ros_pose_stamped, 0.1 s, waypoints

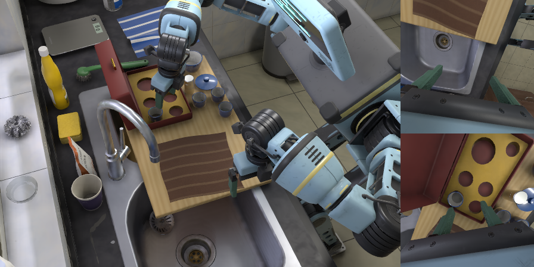R 571 -158 98, 12 -13 -98, -76 -65 -1, 60. L 456 248 150, -1 0 -100, -100 -1 1, 110. Base. Camera 784 821 1141, -20 -60 -77, -95 33 -1
right_pose: {position: {x: 0.5712, y: -0.1576, z: 0.0982}, orientation: {x: 0.904, y: -0.418, z: 0.082, w: 0.035}}
right_gripper: {position: 0.0604}
left_pose: {position: {x: 0.4559, y: 0.2483, z: 0.1501}, orientation: {x: 0.709, y: -0.705, z: -0.003, w: 0.001}}
left_gripper: {position: 0.1100}
base: {forward: 0.0000, left: 0.0000, turn_left: 0.000}

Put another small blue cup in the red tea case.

right_pose: {position: {x: 0.4812, y: -0.1695, z: 0.0924}, orientation: {x: 0.901, y: -0.425, z: 0.076, w: 0.036}}
left_pose: {position: {x: 0.4560, y: 0.2485, z: 0.1503}, orientation: {x: 0.706, y: -0.708, z: 0.001, w: 0.004}}
base: {forward: -0.0003, left: -0.0003, turn_left: 0.000}
